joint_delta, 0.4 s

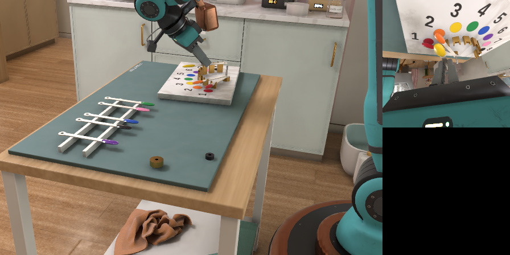R joints 9 7 113 -31 90 138, 558 -197 824, -50 -43 -75, 66 -75 -1, 9. Camera 254 881 1138, 27 -87 -42, -95 -31 4

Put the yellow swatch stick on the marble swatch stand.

R515507499508502514498
